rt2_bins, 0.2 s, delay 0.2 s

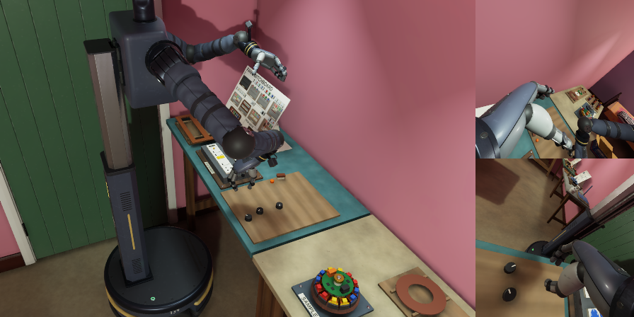R 285 -323 903, 0 0 -100, -95 32 0, 36, tips 15 21 124, 23 72 126, 6 72 125, -10 40 66, -21 39 60. L 488 -96 1232, -37 -85 -38, -92 38 6, 96, tips 15 12 123, 21 -106 124, 4 -106 125, -13 -107 122, -28 -104 102. Base. Camera -242 -1384 1853, 35 74 -57, 91 -41 3

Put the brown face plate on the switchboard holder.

0 126 110 118 126 128 119 158 128 128 128 128 128 128 128 128 128 128 128 128 128 128 128 128 128 127 128 128 128 0 128 128 128 128 128 128 128 128 128 128 128 128 128 128 128 128 128 128
